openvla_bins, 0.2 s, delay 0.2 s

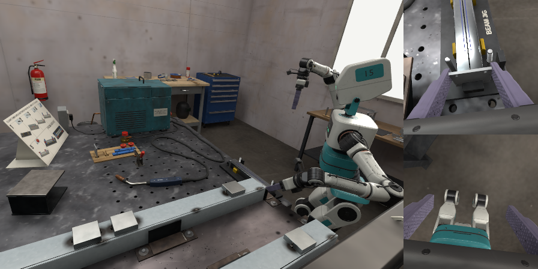R 601 -189 1460, -10 92 39, 44 -31 84, 128. L 355 268 1142, -44 37 82, 85 -12 51, 70. Base. Camera 719, 10 -92 -39

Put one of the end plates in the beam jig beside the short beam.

128 128 128 128 128 128 255 128 130 129 128 128 128 107 128 128 128
